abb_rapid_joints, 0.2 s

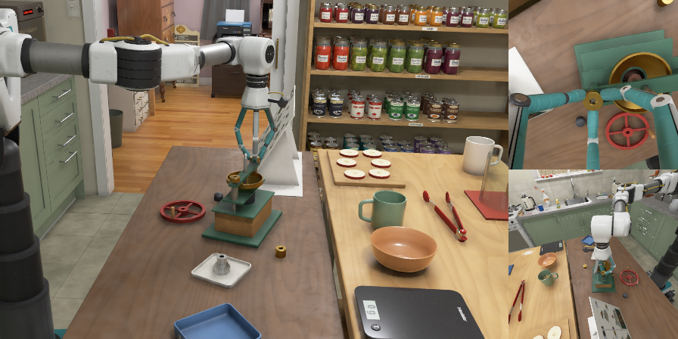R joints 87 9 -89 65 87 -89 -150, 688 10 181, 0 0 -100, -90 -44 0, 21, tips 0 -17 198, 15 8 199, -14 8 198. Torso joints 476. Base. Camera 564 -1395 700, 8 93 -37, 100 -8 3
MoveAbsJ [86.8,8.9,-89.2,65.4,86.7,-89.0,-149.7], vmax, fine, tool0;
g_MoveTo 21.3;
Set_thumb [0.0,-17.4,198.3];
Set_index [15.1,8.3,198.5];
Set_middle [-14.3,8.0,198.4];
Set_torso [475.6];
Set_base [0.0,0.0,0.0];

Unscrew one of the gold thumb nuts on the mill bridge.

MoveAbsJ [87.1,9.0,-89.7,65.6,87.0,-88.6,-163.0], vmax, fine, tool0;
g_MoveTo 20.6;
Set_thumb [0.0,-18.3,198.3];
Set_index [15.2,8.8,198.5];
Set_middle [-15.2,8.0,198.4];
Set_base [0.1,0.0,0.0];
